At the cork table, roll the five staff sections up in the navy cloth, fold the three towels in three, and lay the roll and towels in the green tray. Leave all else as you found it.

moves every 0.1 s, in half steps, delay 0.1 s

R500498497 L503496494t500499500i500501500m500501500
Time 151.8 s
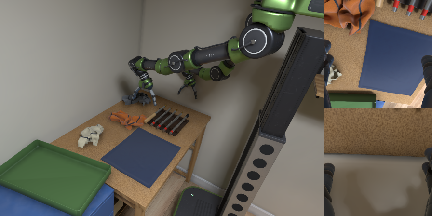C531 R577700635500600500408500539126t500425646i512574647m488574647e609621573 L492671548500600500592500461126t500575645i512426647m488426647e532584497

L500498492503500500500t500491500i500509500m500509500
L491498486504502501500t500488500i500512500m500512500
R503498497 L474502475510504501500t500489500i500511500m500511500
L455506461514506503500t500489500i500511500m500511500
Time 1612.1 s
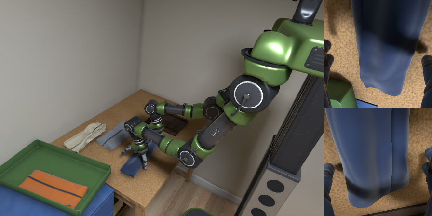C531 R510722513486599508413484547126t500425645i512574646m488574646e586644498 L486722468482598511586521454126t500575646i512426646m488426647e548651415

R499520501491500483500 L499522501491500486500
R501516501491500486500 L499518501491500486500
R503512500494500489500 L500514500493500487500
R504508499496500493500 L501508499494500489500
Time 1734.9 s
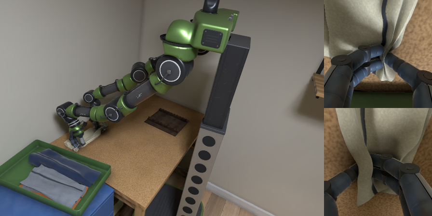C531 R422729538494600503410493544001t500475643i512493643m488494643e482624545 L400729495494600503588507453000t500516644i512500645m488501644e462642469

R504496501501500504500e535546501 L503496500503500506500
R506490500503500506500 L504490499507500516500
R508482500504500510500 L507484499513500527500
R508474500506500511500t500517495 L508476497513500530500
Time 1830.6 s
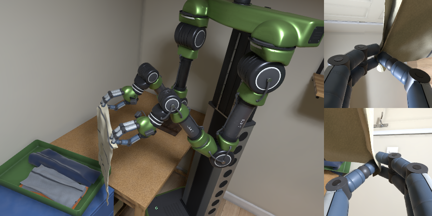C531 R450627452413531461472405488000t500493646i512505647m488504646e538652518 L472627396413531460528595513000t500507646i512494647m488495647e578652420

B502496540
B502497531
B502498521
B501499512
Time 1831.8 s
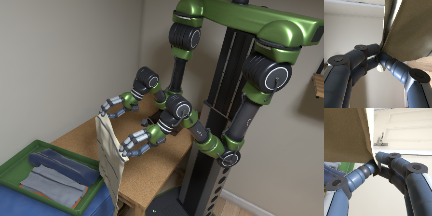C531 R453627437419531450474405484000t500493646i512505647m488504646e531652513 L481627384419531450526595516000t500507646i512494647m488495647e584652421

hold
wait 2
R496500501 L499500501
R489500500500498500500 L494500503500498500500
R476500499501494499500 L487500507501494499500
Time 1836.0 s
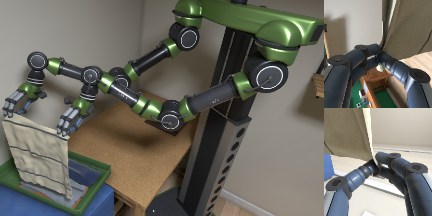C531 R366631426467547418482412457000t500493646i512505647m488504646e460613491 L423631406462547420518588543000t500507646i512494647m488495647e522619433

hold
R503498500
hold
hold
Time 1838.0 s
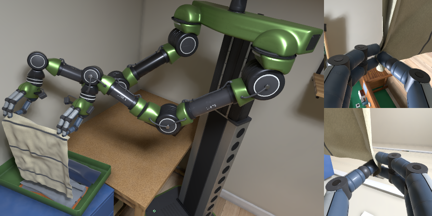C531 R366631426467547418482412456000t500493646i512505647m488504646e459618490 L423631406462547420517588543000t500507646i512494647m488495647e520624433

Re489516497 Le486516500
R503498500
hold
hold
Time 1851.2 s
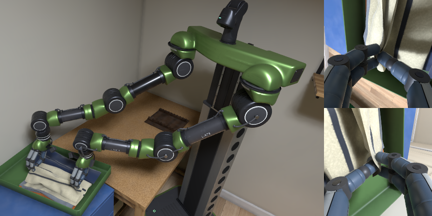C531 R369713435477578441471437428000t500493646i512505647m488505646e456640485 L426713415476586455532551580000t500507646i512495647m488495647e521654425

R509502514506500500500 L509506511
R509500508503500500500 L506502506
hold
R506496500
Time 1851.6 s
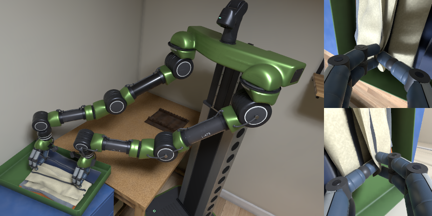C531 R370715438478580444470440426000t500493646i512505647m488505646e457642486 L427715418477588458533547582000t500507646i512495647m488495647e521654425

hold
hold
hold
hold
hold
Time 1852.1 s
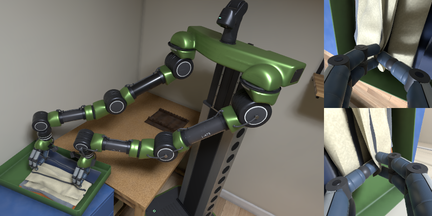C531 R370715438478580444470440426000t500493646i512505647m488505646e457641486 L427715418477588458533547582000t500507646i512495647m488495647e521654425

R507494501
hold
hold
hold
R507498501
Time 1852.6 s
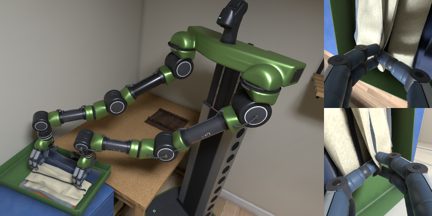C531 R370714438478580444470440426000t500493646i512505647m488505646e457642486 L427715418477588458533547582000t500507646i512495647m488495647e521654425

hold
hold
hold
hold
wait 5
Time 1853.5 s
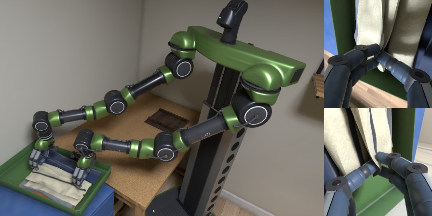C531 R370715438478580444470440426000t500493646i512505647m488505646e457643486 L427715418477588458533547582000t500507646i512495647m488495647e521654425

hold
hold
hold
hold
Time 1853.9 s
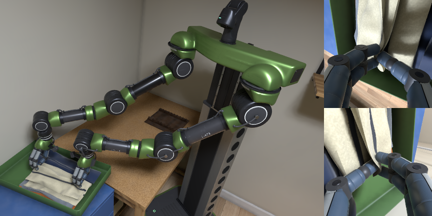C531 R370715438478580444470440426000t500493646i512505647m488505646e457643486 L427715418477588458533547582000t500507646i512495647m488495647e521654425

hold
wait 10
R506498503 L504500501501500499500
R506500503501500499500 L506502503504500499500
R506506506504500499500 L504506504508500497500
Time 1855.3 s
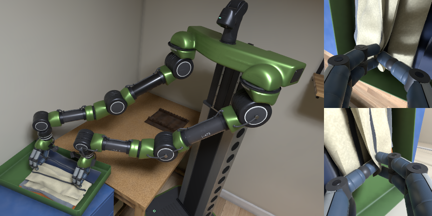C531 R370715438478580444470440426000t500493646i512505647m488505646e457643486 L427715418477588459533547582000t500507646i512495647m488495647e521654425

R507508507 L506508506510500496500
R507508507504498499500 L504508504508500497500
R506504506504500499500 L506506503507500499500
R506498503503500500500
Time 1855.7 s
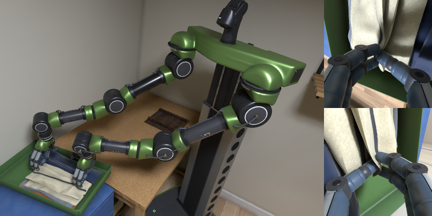C531 R370717439479581446470442424000t500493646i512505647m488505646e456641486 L427717419479591463534542584000t500507646i512495647m488495647e520653424

R508498503 L504500501
hold
hold
hold
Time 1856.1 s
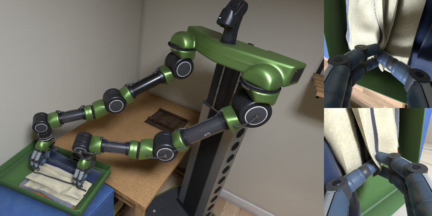C531 R370717439479582447469443424000t500493646i512505647m488505646e456640486 L427717420479591464534541585000t500507646i512495647m488495647e520653424

hold
R506492503 L504496501
R507488507503500500500t500516491i500489494m500490494 L506494506t500484490i500512493m500512493
R509486508t500495498i500508499m500509499 L506494508t500505498i500492499m500492499
R510484510504500499500t500477500i500523500m500524500 L507492510t500523500i500481500m500477500
R510484510t500475501i500522501 L507492510t500526501i500473500m500478500
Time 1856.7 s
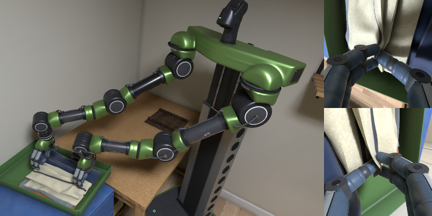C531 R371716440479583448469444423000t500491644i512508646m488508645e457642486 L428717420479591464534541585000t500509644i512492646m488492646e520653425

R509484511t500478501i500522501m500521501 L509490508t500522501m500478500
R509486511503500500500t500490500i500512500 L507490510t500510500i500488500m500488500
R507486510m500506500 L507488510m500494500
R507486510504500499500 L507488510
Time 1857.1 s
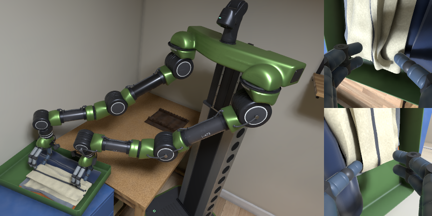C531 R371714442480583449469445423047t500467646i512531647m488531647e458644487 L428715422479591464534541585048t500534646i512468646m488469647e521654425

R509486508 L507486507
R507486507 L507486507
R507486507501500499500 L506486508
R506486508 L506486508
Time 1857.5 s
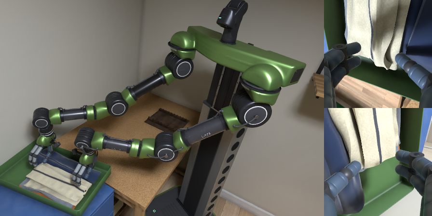C531 R372712443480585450468447422050t500466646i512533647m488533647e459646488 L429713424479591464534541585050t500534646i512467647m488467647e522655426

R506486508503500500500 L506484508
R507486510504500499500 L506484508
R507484507 L507486507
R507484507 L506486506
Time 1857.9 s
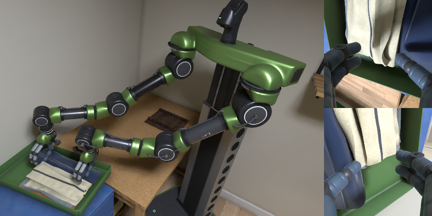C531 R372710445481586452468448421050t500466646i512533647m488533647e459646488 L429711425479591464534541585050t500534646i512467647m488467647e522655427

R506484506 L506484506
R506486506 L506484506497498500500
R506486506 L506484506
R506486506503500500500 L504484504
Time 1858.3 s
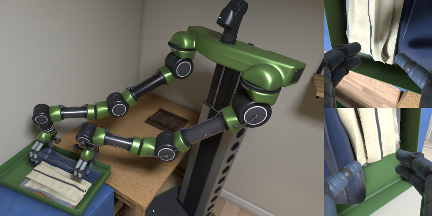C531 R373708446481586452468449420050t500466646i512533647m488533647e459647488 L430709426479591464534541585050t500534646i512467647m488467647e522656427

R506484506 L504484504499500501500
R506484503 L504484504
R507484504 L506486506497500503500
R506486506 L506484506
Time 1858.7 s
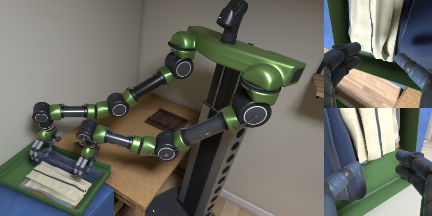C531 R373706447481586453468450420050t500466646i512533647m488533647e460648489 L430707427479590463533542584050t500534646i512467647m488467647e522656428

R506486506 L506486506497500500500
R504488504501500499500 L504488504
hold
hold
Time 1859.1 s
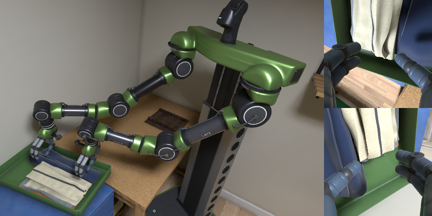C531 R374704448481587453468450420050t500466646i512533647m488533647e460648489 L430704428479590461533544584050t500534646i512467647m488467647e523656429

hold
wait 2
R503498500
R501498499
hold
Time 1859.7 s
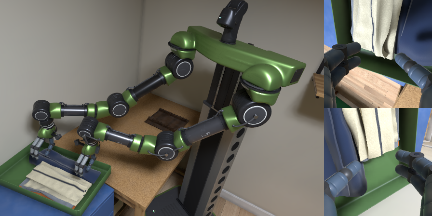C531 R373704448482587454467450420050t500466646i512533647m488533647e460648489 L430704428479590461533544584050t500534646i512467647m488467647e522656429

hold
hold
R503498500501500501500t500504500i500496500m500496500 L508498494499504501500
R504498499503500503500t500505500i500495500m500495500 L514496489497506503500
R506500497507502504500t500505500i500495500m500495500 L524492479496512504500
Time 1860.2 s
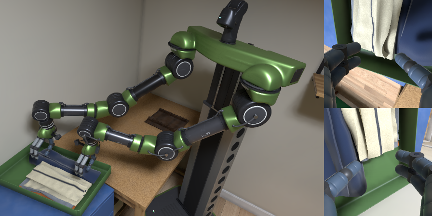C531 R373704448482587454467451419049t500467646i512533647m488533647e460647489 L430704428479590461534544583050t500534646i512467647m488467647e523656429

R507502496509504506500t500505500i500495500m500495500 L535488470492516506500
R507502496513504507500t500503499i500497499m500498499 L544484459490522510500
R508504494514504508500t500511497i500491498m500492498 L551484452489526511500
R507504493517504508500t500504499i500497499m500497499 L553482449487526518500
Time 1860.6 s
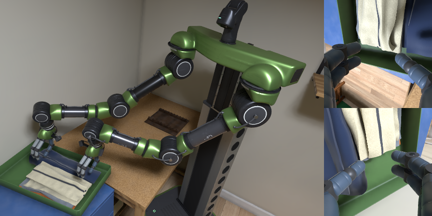C531 R373705447479588458467453418037t500473645i512527647m488527646e461648487 L435703423472587460539548578050t500534646i512467647m488467647e529663427

R507504493517506508500t500509498i500493499m500493499 L556484449486526523500
R507504493517506508500t500495501i500502501m500502501 L556484449486526526500
R507504496517506508500i500503501 L556482449485526524500
R507506493517506508500t500494502 L555482447483526520500
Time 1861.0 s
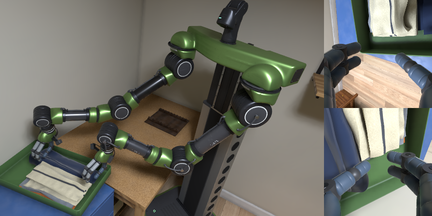C531 R374706446473591469467461414027t500478644i512522646m488522646e463649483 L444699414453579460545560566050t500534646i512467647m488467647e546676423

R507506493517504508500 L556482449482526518500
R506506494516504510500 L555484447482528516500
R507504493516504510500 L555484447480528514500
R507506493517506508500 L553482449480528511500
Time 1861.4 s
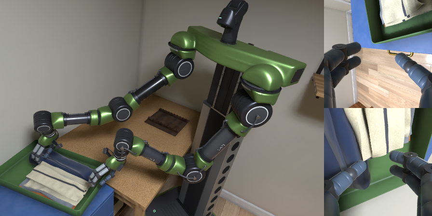C531 R374708445467592479466468412034t500474646i512525646m488525646e465649480 L453696405438569462547571552050t500534646i512467647m488467647e559682421

R507506493517506508500 L553482449479526510500
R506504494516506507500 L549484453480524509500
R506504497513504507500 L544488459483520506500
R506502497510504504500 L534490469487516504500
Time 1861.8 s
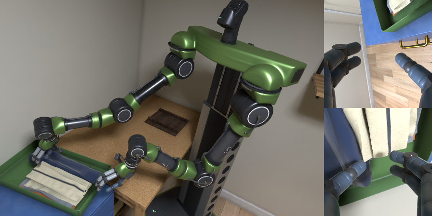C531 R375709445463592488465474410034t500474646i512525646m488525646e465648478 L461694397429561465549579537050t500534646i512467647m488467647e568685420

R506502497507502504500 L524492479492510503500
L513494490496506501500
hold
hold
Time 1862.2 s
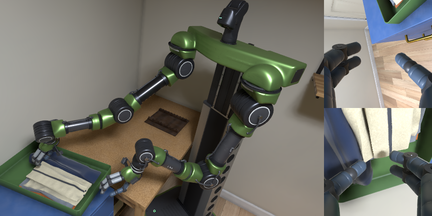C531 R375709444461592493464478409034t500474646i512525646m488525646e466647476 L465692393425558467550581529050t500534646i512467647m488467647e573686420

hold
L503500500
hold
hold
L500500500
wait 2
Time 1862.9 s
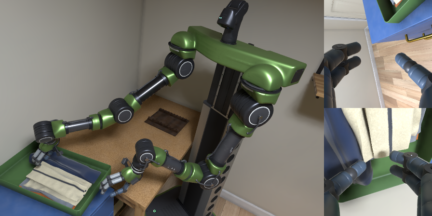C531 R375709444461592493464478409034t500474646i512525646m488525646e466647476 L465692392425558467551581528050t500534646i512467647m488467647e573686420

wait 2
R503502503e496500499 L503504500e497506500
R503514503e496512499 L503516500e497518500
R503526503e496524499 L503528500e497530500
R503532500e496530499 L503532500e496536499
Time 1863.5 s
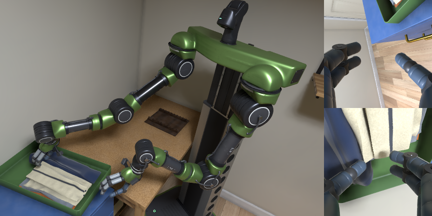C531 R375710444461592493464478409034t500474646i512525646m488525646e466648476 L465693393425558467551581528050t500534646i512467647m488467647e573687420

R503522500e497520497 L501524501e496526499
L501510501
hold
hold
